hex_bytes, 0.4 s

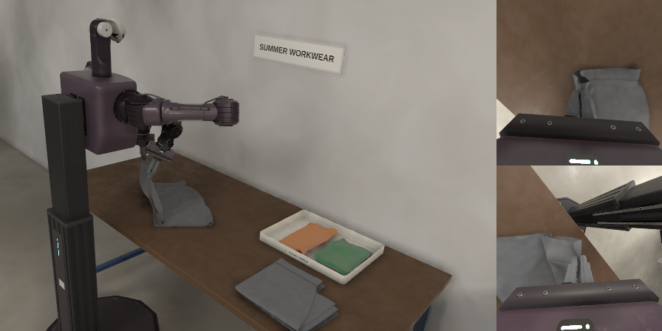R -358 706 1659, -41 91 -10, -89 -42 -19, 4. L -472 786 2030, -1 99 10, 100 0 10, 3. Base. Camera 1757, 3 36 93, 100 -8 0

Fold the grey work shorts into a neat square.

8028CB7C470D7EC7F7FFF8087FC7FF7EC8067FDFFF800800800
